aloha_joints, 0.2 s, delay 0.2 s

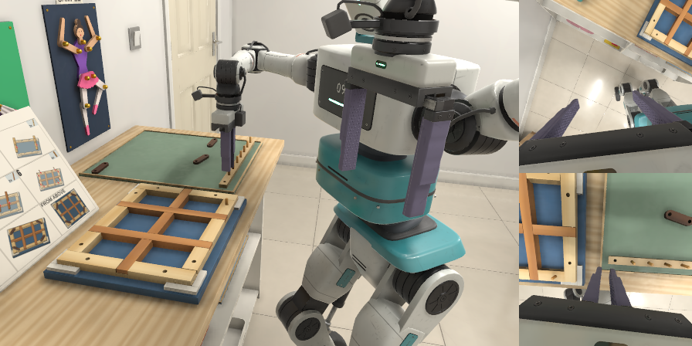R joints 88 78 -87 138 -90 91 97, 304 -293 85, 0 0 -100, -62 -79 -1, 19. L joints 6 127 23 117 136 -94 35, 300 322 313, 0 0 -100, 0 -100 0, 128. Torso joints 315. Base. Camera 634 703 537, -36 -84 -41, -92 38 3
[0.101, 2.219, 0.398, 2.050, 2.376, -1.647, 0.617, 1.00, 1.532, 1.369, -1.514, 2.402, -1.563, 1.585, 1.700, 0.15, 0.315, 0.000, 0.000, 0.000]

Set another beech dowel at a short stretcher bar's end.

[0.099, 2.221, 0.398, 2.050, 2.375, -1.645, 0.617, 1.00, 1.479, 1.649, -1.519, 2.405, -1.597, 1.542, 1.425, 0.15, 0.315, 0.000, 0.000, 0.000]
